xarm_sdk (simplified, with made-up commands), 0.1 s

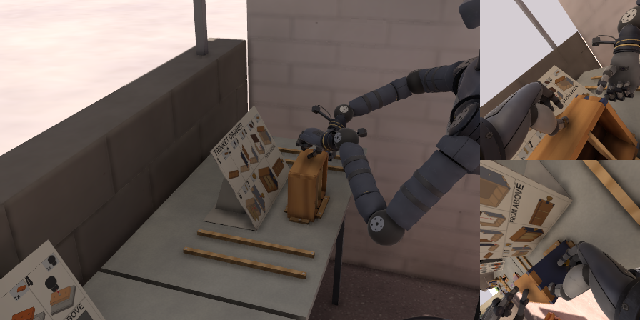R 539 -132 130, 0 100 -1, 34 -1 -94, 27, tips 16 16 124, 16 72 125, 6 44 74, -10 40 66, -21 39 59. L 553 -29 193, 42 -28 -86, -71 49 -51, 9, tips 15 -30 124, 15 -64 125, 6 -44 74, -10 -40 66, -21 -39 59. Base. Camera 174 1501 946, 34 -83 -45, -93 -37 -3
right.set_servo_cartesian([539.4, -132.1, 130.2, -90.4, -19.8, 0.3])
right.set_gripper_position(237)
right.move_thumb(15.5, 16.1, 124.4)
right.move_index(16.1, 72.1, 125.4)
right.move_middle(6.3, 43.7, 74.0)
right.move_ring(-9.7, 39.9, 65.8)
right.move_little(-21.4, 38.8, 59.3)
left.set_servo_cartesian([552.5, -29.0, 192.8, -149.5, 0.2, -124.4])
left.set_gripper_position(81)
left.move_thumb(14.9, -29.6, 124.1)
left.move_index(15.3, -64.0, 125.1)
left.move_middle(6.2, -43.5, 74.3)
left.move_ring(-9.8, -40.0, 65.9)
left.move_little(-21.3, -38.9, 59.4)
base.move(0.0, 0.0, 0.0)

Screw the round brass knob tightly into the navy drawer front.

right.set_servo_cartesian([545.9, -131.4, 117.0, -90.5, -19.7, 0.4])
right.set_gripper_position(263)
right.move_thumb(15.6, 16.0, 124.4)
right.move_index(15.1, 79.1, 125.4)
right.move_middle(6.3, 43.3, 73.6)
right.move_little(-21.2, 38.8, 59.4)
left.set_servo_cartesian([553.2, -29.0, 185.5, -150.0, 0.1, -124.3])
left.set_gripper_position(203)
left.move_thumb(15.4, -16.1, 126.2)
left.move_index(15.0, -64.6, 125.1)
left.move_middle(6.1, -43.4, 74.5)
left.move_ring(-9.9, -40.1, 65.8)
left.move_little(-21.1, -39.0, 59.7)
